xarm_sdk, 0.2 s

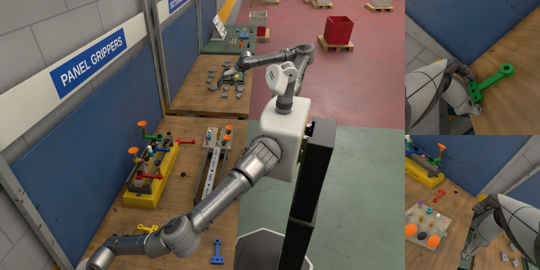R 501 -549 333, 0 0 -100, 98 20 0, 104, tips 9 -10 133, 25 112 135, 7 113 135, -11 113 131. L 631 696 16, 1 0 -100, -99 -12 -1, 67, tips 12 -9 134, 26 -92 135, 7 -92 135, -11 -43 72. Base. Camera -73 989 1134, 37 -72 -58, -90 -42 -5
right.set_servo_cartesian([500.5, -549.2, 333.3, -179.9, 0.0, 101.5])
right.set_gripper_position(850)
right.move_thumb(8.8, -10.0, 133.1)
right.move_index(24.9, 112.3, 134.9)
right.move_middle(6.5, 112.7, 135.3)
right.move_ring(-11.4, 113.1, 131.3)
left.set_servo_cartesian([631.2, 695.8, 16.3, -179.6, 0.0, -83.0])
left.set_gripper_position(550)
left.move_thumb(11.8, -9.1, 133.9)
left.move_index(25.6, -92.3, 135.3)
left.move_middle(6.6, -92.4, 135.3)
left.move_ring(-10.7, -43.0, 71.6)
base.move(0.0, 0.0, 0.0)

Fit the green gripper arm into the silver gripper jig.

right.set_servo_cartesian([500.7, -549.0, 333.4, -179.9, -0.1, 101.5])
right.move_thumb(8.8, -9.9, 133.1)
right.move_index(24.9, 112.2, 134.9)
right.move_ring(-11.4, 113.1, 131.4)
left.set_servo_cartesian([631.4, 696.2, 16.2, -179.6, 0.0, -83.0])
left.set_gripper_position(476)
left.move_thumb(12.8, -14.1, 133.9)
left.move_index(25.6, -87.3, 135.3)
left.move_middle(6.6, -87.4, 135.3)
base.move(-0.1, 0.0, 0.0)
